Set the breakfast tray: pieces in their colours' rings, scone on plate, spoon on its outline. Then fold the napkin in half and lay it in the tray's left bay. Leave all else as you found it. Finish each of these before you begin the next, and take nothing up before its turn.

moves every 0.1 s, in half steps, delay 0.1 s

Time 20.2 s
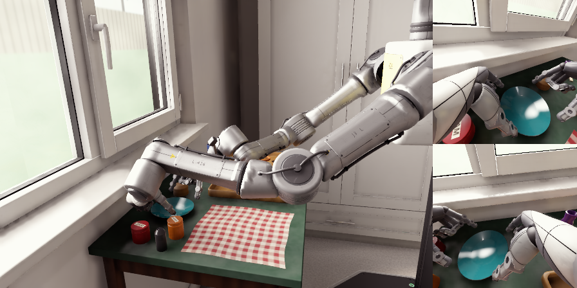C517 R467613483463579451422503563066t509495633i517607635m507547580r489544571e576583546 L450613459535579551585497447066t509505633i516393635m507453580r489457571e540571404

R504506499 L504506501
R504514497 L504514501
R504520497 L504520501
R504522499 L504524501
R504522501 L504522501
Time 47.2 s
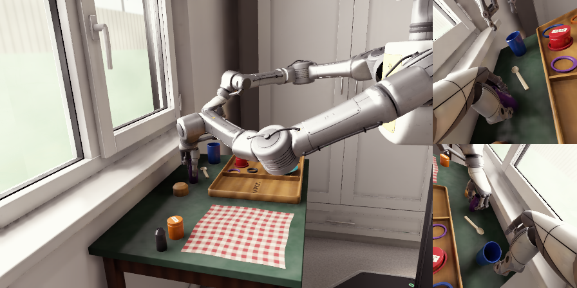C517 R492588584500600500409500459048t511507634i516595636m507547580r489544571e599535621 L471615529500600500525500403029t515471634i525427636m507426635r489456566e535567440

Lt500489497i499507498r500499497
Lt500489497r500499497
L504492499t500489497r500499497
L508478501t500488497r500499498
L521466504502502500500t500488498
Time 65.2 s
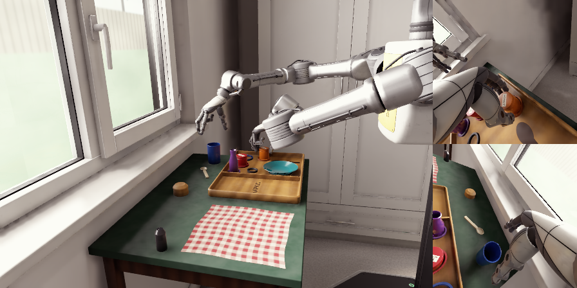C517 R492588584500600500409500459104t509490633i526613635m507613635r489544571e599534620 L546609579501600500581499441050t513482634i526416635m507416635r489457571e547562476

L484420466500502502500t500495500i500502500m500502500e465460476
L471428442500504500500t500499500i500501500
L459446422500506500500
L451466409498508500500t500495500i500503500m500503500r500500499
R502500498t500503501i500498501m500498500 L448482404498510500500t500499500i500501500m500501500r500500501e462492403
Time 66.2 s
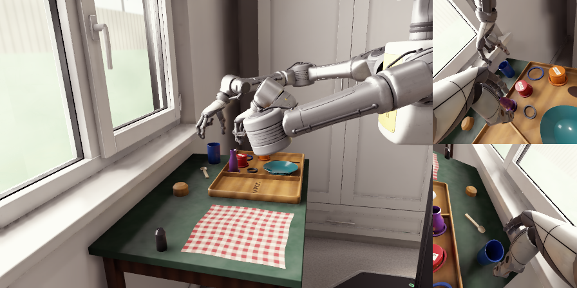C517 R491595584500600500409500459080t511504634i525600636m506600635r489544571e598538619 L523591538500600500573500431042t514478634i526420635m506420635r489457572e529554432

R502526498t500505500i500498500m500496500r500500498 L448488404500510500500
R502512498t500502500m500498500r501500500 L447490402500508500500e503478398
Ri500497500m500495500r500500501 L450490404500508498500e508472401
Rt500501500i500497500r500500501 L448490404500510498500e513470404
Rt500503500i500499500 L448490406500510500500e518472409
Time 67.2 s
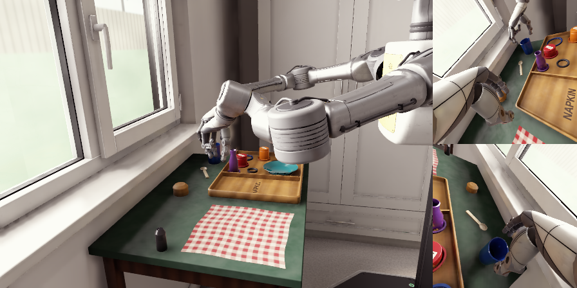C517 R491599584500600500409500459072t511506634i525595636m506595635r489544571e598540619 L494587486500600500559500419042t514478634i526420635m506420635r489457572e538539381

R502498500 L448488406500510500500
L448490406500508500500
L450490406498508500500
L450490406498508500500
L448488406500508500500
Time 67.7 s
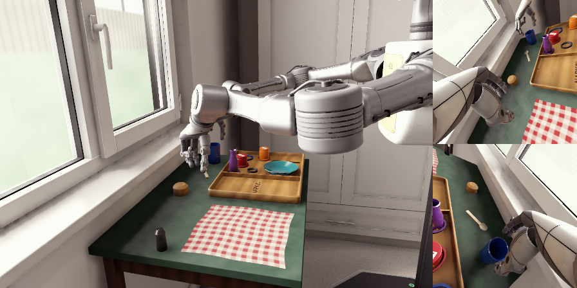C517 R491599584500600500409500459072t511507634i525595636m506595635r489544571e598540619 L479584461500600500552500414042t514478634i526420635m506420635r489457572e545530369

L448490408500510500500
L448488406500510500500e505484493
L450490407498508500500
L450492407498508502500
L453504413498508502500
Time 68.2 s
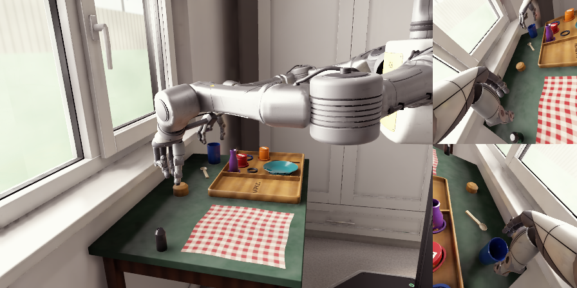C517 R491599584500600500409500459072t511507634i525595636m506595635r489544571e598540619 L464582435500600501544501410042t514478634i526420635m506420635r489457572e548527365

L457514422498506500500
L472526448
L487530474500502500500
L498520490
L502504498
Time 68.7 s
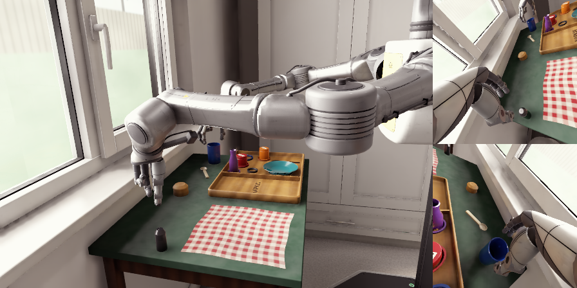C517 R491599584500600500409500459072t511507634i525595636m506595635r489544571e598540619 L457588423500600501541501409042t514478634i526420635m506420635r489457572e547531367

hold
hold
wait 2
L505496503
L505496505
hold
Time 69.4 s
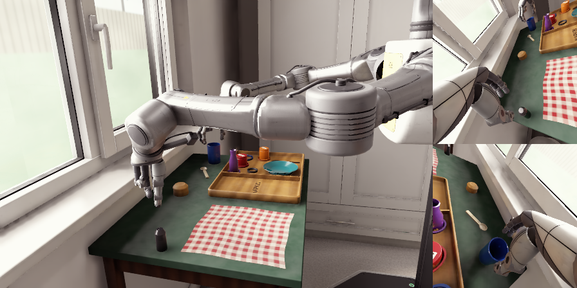C517 R491599584500600500409500459072t511507634i525595636m506595635r489544571e598540619 L458588423500600501541501409042t514478634i526420635m506420635r489457572e547531367

hold
L502498500
hold
R502504502
R502514502
R504524499
R504530499500502500500
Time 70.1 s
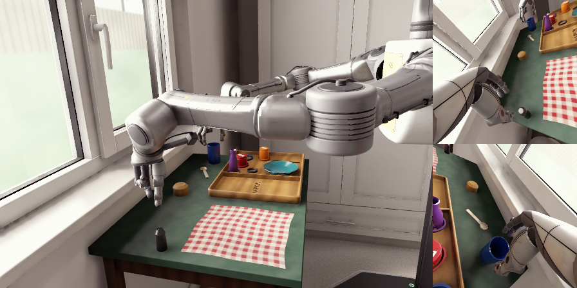C517 R491602584500600500409500459072t511507634i525595636m506595635r489544571e598542619 L457588423500600501541501409042t514478634i526420635m506420635r489457572e547531367

R502532500t501503500i500498500m500497500
R502532502t500502500i500501500m500499500
R502528502t500507500i500498500m500497500r500500499
R502518500t500502500r500499500
R502510500t501504500i500497500m500495500r500500501
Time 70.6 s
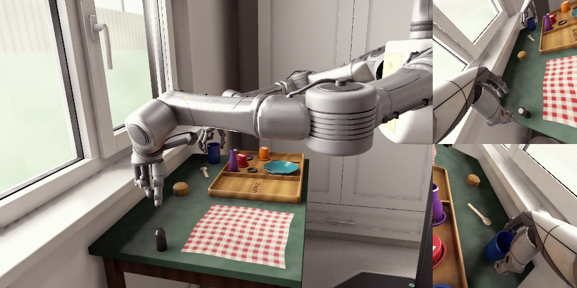C517 R491610584500600500409500459065t512512634i525593636m506592635r489543571e598546617 L457588423500600501541501409042t514478634i526420635m506420635r489457572e547531367

Rt501504500i500496500m500495500r500500501
Rm500495500
Rt501504500i500495500m500495500
Rt501504500i500493500m500495500
Rt500499500i500496500m500495500
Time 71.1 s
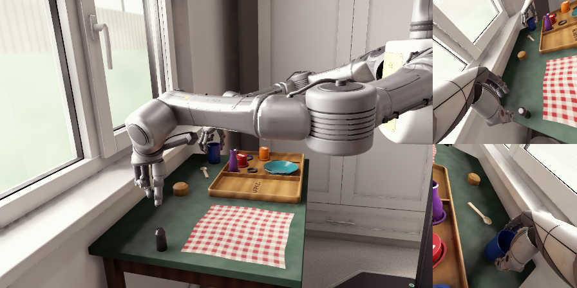C517 R491610584500600500409500459054t513515634i525586636m506585636r489543572e598547617 L457588423500600501541501409042t514478634i526420635m506420635r489457572e547531367

Rt500499500i500499500m500499500
Rt500506499i500498499m500498499r500500499
Rt501513499i500495499m500496499r500500497
Rt501516498i500493499m500494498
Rt501515498r500500497
Rt501515498i499492499m500492498r500500497
R504498499t501515498r500500497
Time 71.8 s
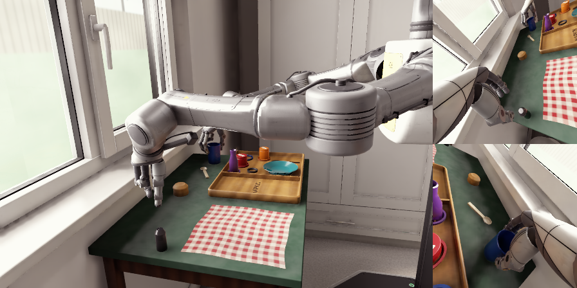C517 R491611584500600500409500459051t513517634i526585635m506584635r489543568e598547617 L457588423500600501541501409042t514478634i526420635m506420635r489457572e547531367

Rt501515498r500500497
R504496499t501515498r500501497
R504484501t501515498r500501497
R510468500t501515498r500501497
R529450501t501515498
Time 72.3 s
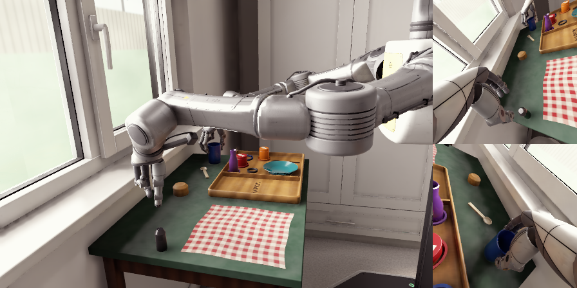C517 R491609584500600500409500459051t513517634i526585635m506584635r489544563e599545618 L457588423500600501541501409042t514478634i526420635m506420635r489457572e547531367

R549440503t501515498r500501498e534464532
R574442503t501515498e552462541
R592452503498500500500t501515498r500502499e569468544
R603468505t501515498e579472542
R605486505t501515498
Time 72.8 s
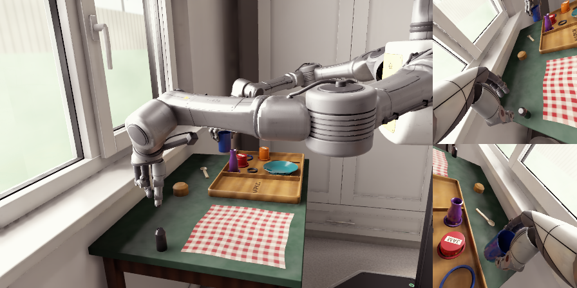C517 R508595584499600500409499460051t513517634i526585635m506584635r489546560e616536630 L458588423500600501541501409042t514478634i526420635m506420635r489457572e547531367

R588516504t501515498
R564540502t501515498
R535546502t501515498
R514536499t501515498
R506520499t501515498
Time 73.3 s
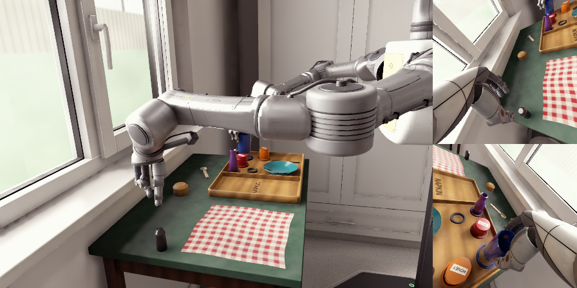C517 R525601585499600500409499459051t513517634i526585635m506584635r489547560e627537633 L458588423500600501541501409042t514478634i526420635m506420635r489457572e547531367

Rt501515498
Rt501515498
Rt501515498
Rt501515498
R500502500t501515498
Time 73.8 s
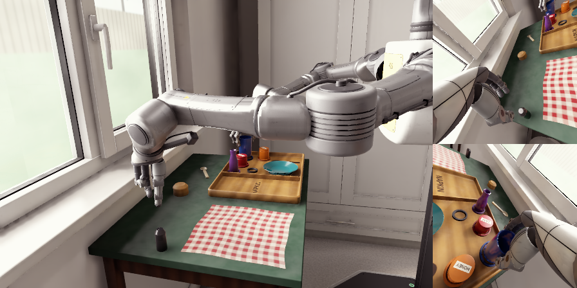C517 R526604585500600500409500459051t513517634i526585635m506584635r489547560e628539633 L458588423500600501541501409042t514478634i526420635m506420635r489457572e547531367

R500504500t501515498m500493499
R502506502t501515498
R502508502t501515498
R502508500t501515498
R502506500t501515498
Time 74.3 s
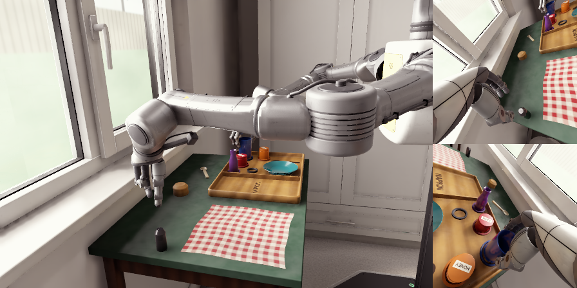C517 R525607585500600499409500459051t513517634i526585635m506584635r489547560e627540633 L458588423500600501541501409042t514478634i526420635m506420635r489457572e547531367

R504504499t501515498
R504504499t501511499i499494500m500494499
R502504500t500504500i500498500m500498500
Rt500499500i500501500m500501500
R502500500
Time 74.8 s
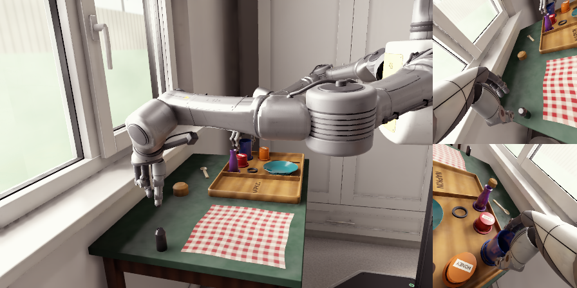C517 R525608585500600500409500459054t513515634i526586635m506585636r489547560e627541633 L458588423500600501541501409042t514478634i526420635m506420635r489457572e547531367

Ri500501500m500501500
Rt500499500i500501500m500501500
Rt500497500i500503500m500503500
Rt499494500i500506500m500507500r500499503
Rt499495500i500504500r500497506
Rr500497507
R502494500r500498507 L502500500
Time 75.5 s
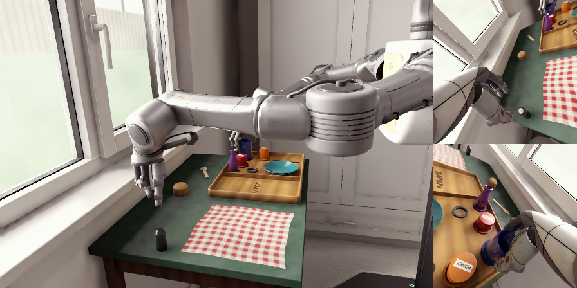C517 R526608585500600500409500459066t512510634i526592635m507592636r489545565e627541633 L458588423500600501541501409042t514478634i526420635m506420635r489457572e547531367

R502480500 L502516500e495504507
R502460500t500503500i500498500m500498500r500500503 L502534502
R502436498t501506500i500495500m500494500 L502552502498500500500
R495420495500502500500t501509500i500492500m500491500 L504564499
R473428476500506500500t502510500i500490500m500490500 L504558499
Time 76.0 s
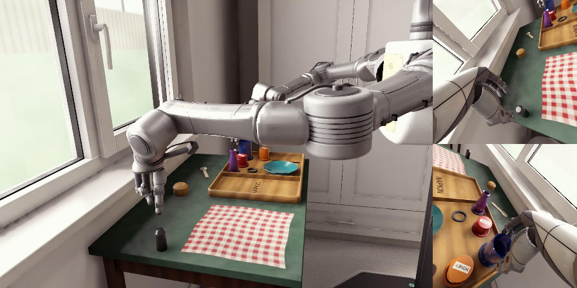C517 R525598585500600500408500460059t512513634i526588635m507588636r489543571e627535634 L458597424500600500541500409042t514478634i526420635m506420635r489457572e546536368

R450444458500508500500t502510500i500489500m500490499 L502542500
R431468446500510500500t502510500i500489500m500490500e417508469 L502522500
R424482439500512500500t501509500i500495500m500495500 L502506500
R423490437502512500500t500502500i500495500m500495500
R425490437502510502500t500502500
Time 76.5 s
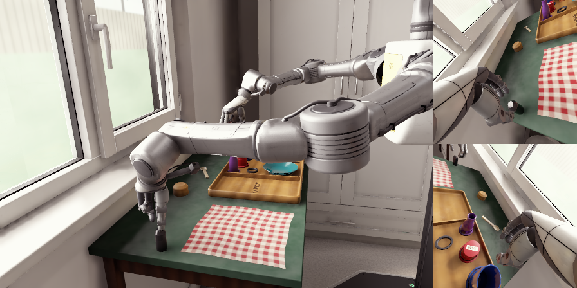C517 R509588572501600499405500468030t515528634i526574636m506575636r489543571e607536625 L458605423500600500541500409042t514478634i526420635m506420635r489457572e546539369

R423490435500510502500
R423490437500512502500t500507499i499496499m500497499r500500498
R428492440500510502500t500501500i499500500m500499500r500500501
R437498447500508502500t500502500i500499500m500498500r500500501
R454508462500506502500t500499500i501502500m500501500
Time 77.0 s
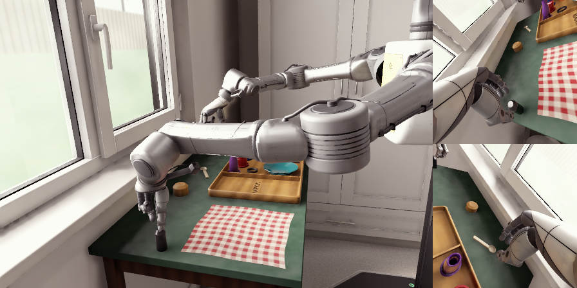C517 R488586555501600500403501477023t515531634i525570635m506571635r489543571e586540609 L458605423500600500541500409042t514478634i526420635m506420635r489457572e546539369

R474514478500504502500t500499500m500501500
R490512492i500501500
hold
hold
hold
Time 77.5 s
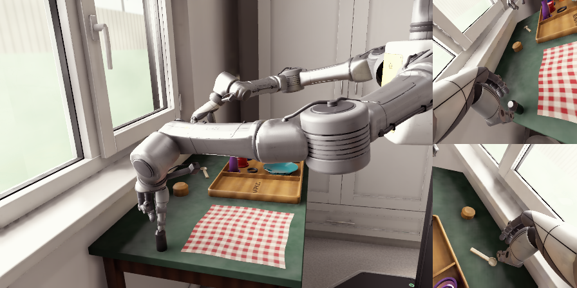C517 R483588551500600500402500479025t515530634i526571635m506571635r489543572e582541605 L458605423500600500541500409042t514478634i526420635m506420635r489457572e546539369

L502506502
L502516502
L502526502
L502530502500502500500t500499500i500501500m500502500
L502528502i500501500m500501500r500500499
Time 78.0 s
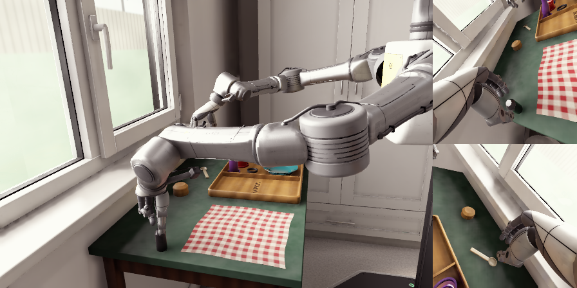C517 R483588551500600500402500479025t515530634i526571635m506571635r489543572e582541605 L458610423500600500541500409042t514478634i526420635m506420635r489457572e546542370

L502522502t500495500i500502500m500502500r500500498
R502498502 L502516502t500499500i500501500r500500499
L504512501t500497500i500504500m500505500r500500501
L504506501t501496500i500505500r500500501
Lm500505500
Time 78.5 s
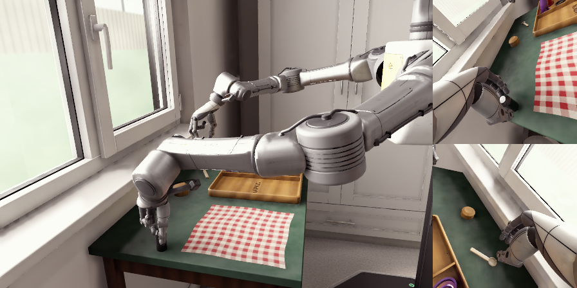C517 R483588551500600500402500479025t515530634i526571635m506571635r489543572e582541605 L458615423500600500541500409035t514475634i526424635m506424635r489457571e546545371

Lt501496500i500504500m500504500
L502496500t501494500i500504500m500505500
Lt501496500i500504500m500505500
Lt501496500i500505500m500505500
Lt500502500i500505500m501500500
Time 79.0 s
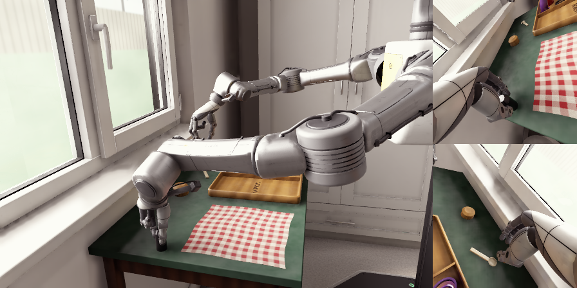C517 R483588551500600500402500479025t515530634i526571635m506571635r489543572e582541605 L458616423500600500541500409023t515469634i526430635m506431636r489457571e546544371

Lt500496499i500501500m500502499
Lt501490498i499502499m500504498r500500498
Lt501487497m500505498r500500497
Lt501489497i499504498r500500497
Lt501490497i499505498m500506498r500500497
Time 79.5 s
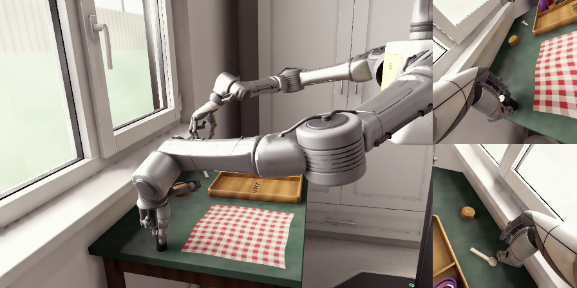C517 R483588551500600500402500479025t515530634i526571635m506571635r489543572e582541605 L458616423500600500541500409021t515468634i525431636m507431635r489457569e546544371

Lt501490498r500500497
Lt501489498r500500497
hold
Lt501488497m499506498r500499497
L505490505t501488497i500506499m499507498e493492505
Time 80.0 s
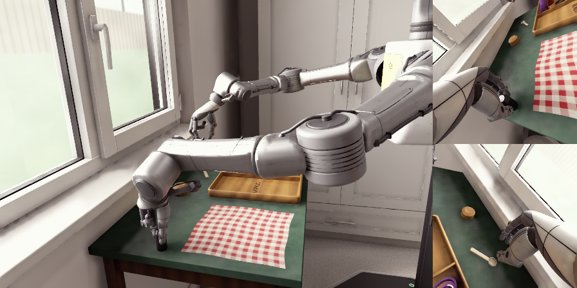C517 R483588551500600500402500479025t515530634i526571635m506571635r489543572e582541605 L458616423500600500541500409021t515468634i525431635m507431635r489456565e546544371

L508478509t501488497r500499497
L517468523t501488497i499506499
L529464546t501487496m500507497r500499498
L539468566500502502500t501486496i499506498
L548476583500504500500t501485496i499507498m500508497r500498499
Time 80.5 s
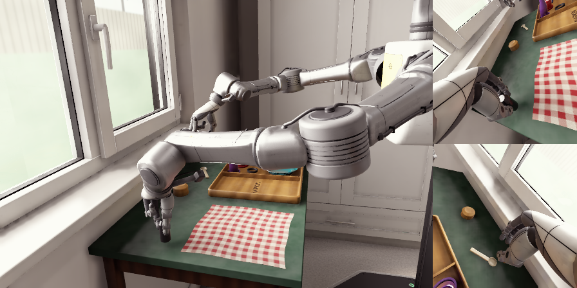C517 R483588551500600500402500479025t515530634i526571635m506571635r489543572e582541605 L462609430500600500540500409021t515468634i526431636m506432636r489455561e547540368

L555482589500504500500t501486496
L556486591500504500500t501486496e490498512
L556488591502504500500t501486496e487498517
L556488593502504500500t501486496
L558488593500504500500t501486496
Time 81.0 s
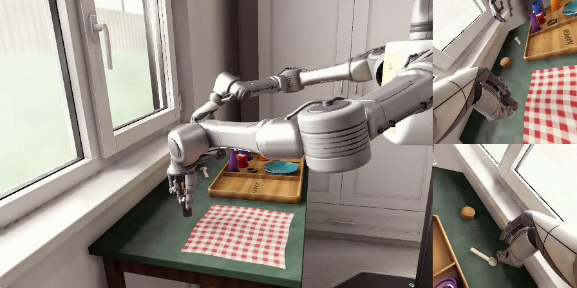C517 R483588551500600500402500479025t515530634i526571635m506571635r489543572e582541605 L476606454500600500537500407020t515468634i526431635m506432636r489453560e545539370

L556486595500504500500t501486496
L556486593502504500500t501486496
L556488593502504500500t501486496
L556488591500504500500t501486496
L556488591500504500500t501486496
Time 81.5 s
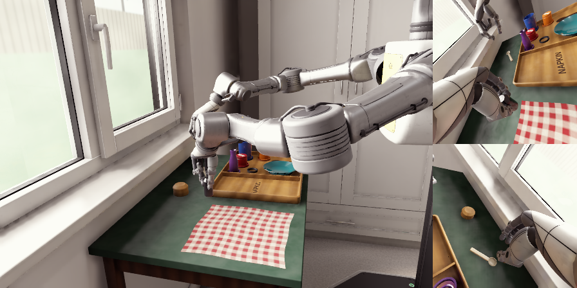C517 R483588551500600500402500479025t515530634i526571635m506571635r489543572e582541605 L490603479500600500534500406020t515468634i526431635m506432636r489453560e539544380

L556488591502506500500t501486496
L556486591t501486496e473516562
L556486591500504500500t501486496
L558488591500504500500t501486496
L558488591500504500500t501486496
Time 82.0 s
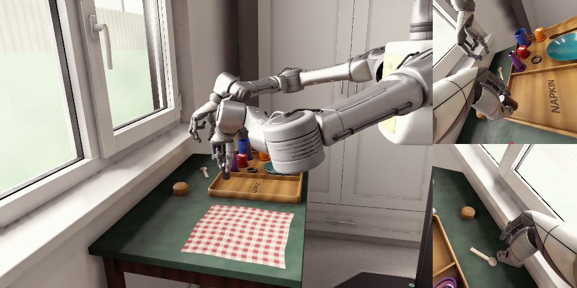C517 R483588551500600500402500479025t515530634i526571635m506571635r489543572e582542605 L505600504500600500530500405020t515468634i526431635m506432636r489453560e533549396

L556488591502504502500t501486496
L556488593502504502500t501486496
L556488591500504500500t501486496
L556492591500504500500t501486496
L555504589500504500500t501486496
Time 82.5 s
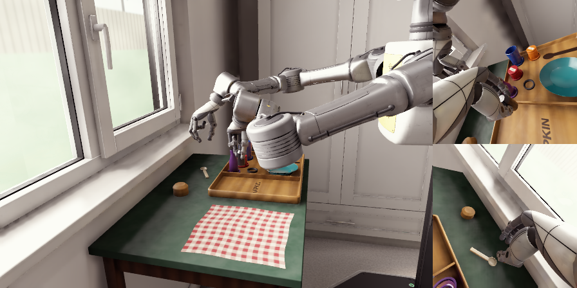C517 R483588551500600500402500479025t515530634i526571635m506571635r489543572e582542605 L520597530500600500527500404020t515468634i526431635m506432636r489453560e529553419

L547522577t501486496
L535542555502502502500t501486496
L522550531t501486496e512530532
L512542512502502500500t500486496e509522515
Re495494497 L505526503t500486496
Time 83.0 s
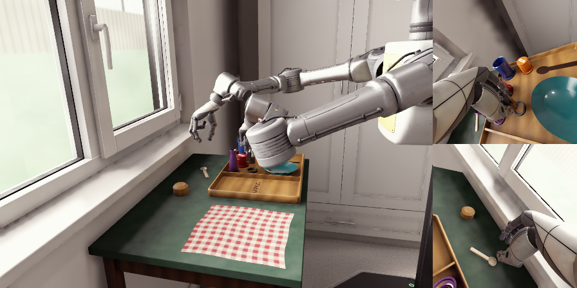C517 R483588551500600500402500479025t515530634i526571635m506571635r489543572e582542605 L529606545500600500525500403020t515468634i526431635m506432636r489453560e531560433

L502512498t500486496
Lt500486496
Lt500486496
Lt500486496
Lt500486496
Lt500486496
L499498496t500486496
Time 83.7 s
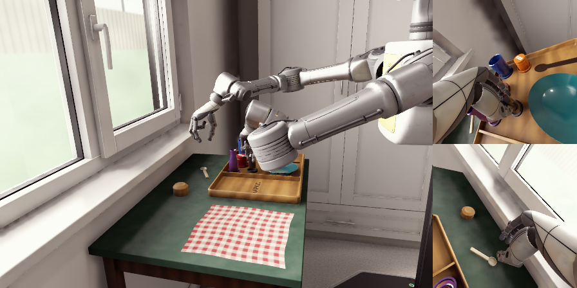C517 R483588551500600500402500479025t515530634i526571635m506571635r489543572e582541605 L530609546500600500524500403020t515468634i526431635m506432636r489453560e532562432

Lt500486496
Lt500486496
Lt500486496
Lt500486496
Lt500486496
L504500497t500486496
L503504495t500486496
L503508495t500486496
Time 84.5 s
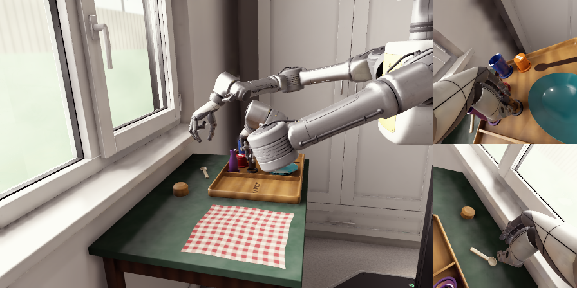C517 R483588551500600500402500479025t515530634i526571635m506571635r489543572e582541605 L529610545500600500524500403020t515468634i526431635m506432636r489453560e532562432

L504508497t500486496
L504508497t500486496
L502508498t500486496
L502506498t500486496
L502504500t500489497i499505499m500506498
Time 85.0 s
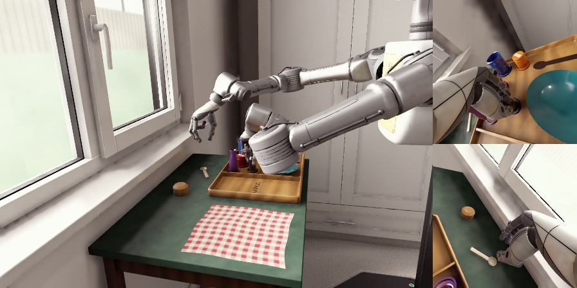C517 R483588551500600500402500479025t515530634i526571635m506571635r489543572e582541605 L530612545500600500524500403020t515468634i526431635m506432636r489453560e533564431

L502502500t500496499i500502499m500502499
L502502498t500501500i500499500m500499500
hold
Lt500501500i500499500m500499500
R502498498 Li500499500m500499500
Lt500503500i500497500m500497500
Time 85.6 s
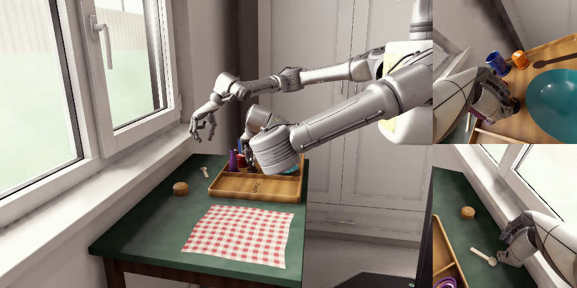C517 R483588551500600500402500479025t515530634i526571635m506571635r489543572e582541605 L530613545500600500524500403025t515470634i526429635m506430636r489453560e533564431

Lt499506500i500494500m500493500r500501503
Lr500503506
Lr500503507
R504496501 L502494500t500501500r500502507
R514488510 L502478500
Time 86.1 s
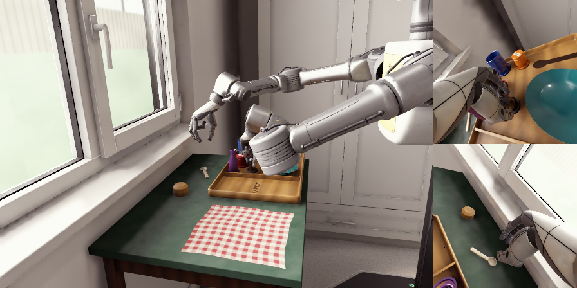C517 R483588551500600500402500479025t515530634i526571635m506571635r489543572e583540605 L530613545500600500524500403037t514476634i526423636m506423636r489457568e533564431

R525478524 L502460498i500499500r500500503
R543472543500504500500 L499436496t499504500i500496500m500496500
R557472557 L493418495t499507500i500492500m500493500
R567476567500504500500 L475416484498502500500t498510500i500490500m500490500
R570480572500506500500 L452426470498504500500t498510500i500490500m500490500
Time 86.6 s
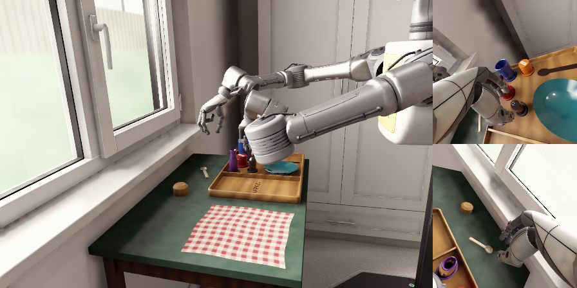C517 R495582564499600500402499482025t515530634i526571635m506571635r489543572e595537617 L527596543499600500524500403051t513483634i526415636m507416636r489457571e529553430

R573488574500506498500 L434454459500504500500t499509500i500491500m500491500
R572490572500506498500e576474549 L420480452500506500500
R573492574500506498500 L415498447500506500500
R573492576500506498500 L413504447500506500500
R575492574500506500500 L413508447500506500500
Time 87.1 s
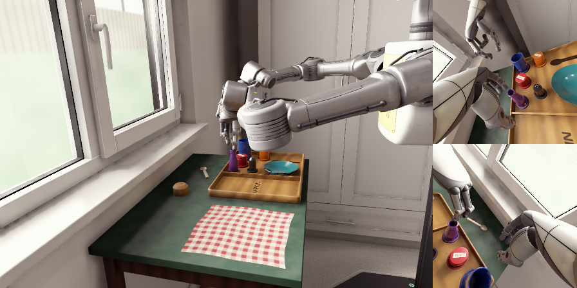C517 R514579584499600500401499488025t515530634i526571635m506571635r489543572e618531631 L505591531500600500518500402069t512491634i526407636m507407636r489457571e527545420

R572492572502506500500 L415508449500506500500
R570496568502506498500 L415508447500504500500
R562502562500506498500 L413508447500504500500
R548508548 L413510447500506502500
R532510533 L415512449500506502500
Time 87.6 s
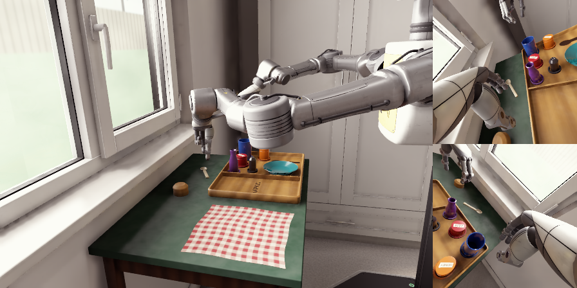C517 R531580602499600500400499492025t515530634i526571635m506571635r489543572e640524637 L482594518500600500513500401069t512491634i526407636m507407636r489457571e527542416

R517506515 L418518450498506500500
L422528451498506500500
L438546461
L456558472500504502500
L476554482e500516535
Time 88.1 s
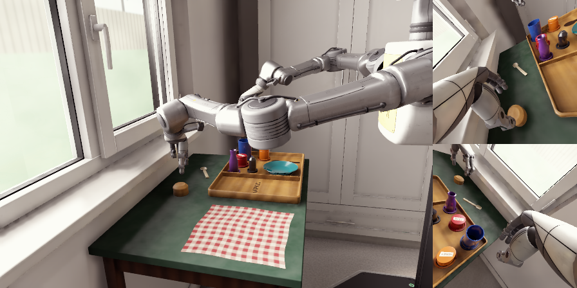C517 R533581604500600500400500492025t515530634i526571635m506571635r489543572e642523637 L463604507501600500508500400069t512491634i526407636m507407636r489457571e527546423

L492540491e500512524
L499520496
hold
hold
hold
hold
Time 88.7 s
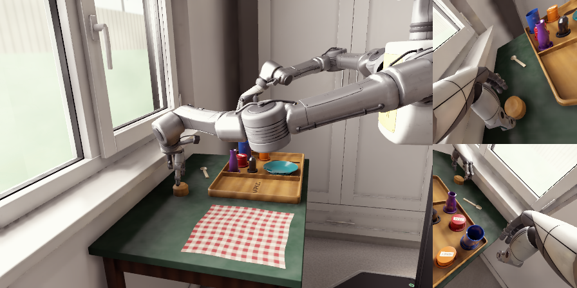C517 R533581604500600500400500492025t515530634i526571635m506571635r489543572e642523637 L461610506500600500508500400069t512491634i526407636m507407636r489457571e527547425

hold
R501498496
hold
hold
R502496498
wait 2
L504506497
L504516497
